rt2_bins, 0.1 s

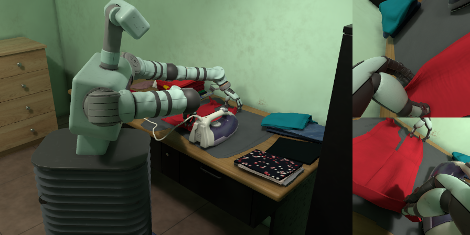R 352 285 53, -16 14 -98, 86 50 -7, 0, tips 12 36 105, 19 44 106, 4 40 105. L 601 545 16, 1 4 -100, -89 45 1, 47, tips 13 -10 105, 17 -69 106, 3 -69 105. Camera 331 -1213 788, -2 91 -42, 100 2 -1

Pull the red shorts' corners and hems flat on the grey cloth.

0 128 128 128 128 128 128 255 128 128 128 128 128 128 128 128 128 128 128 128 128 128 128 110 128 128 128 128 128 128 128 128 128
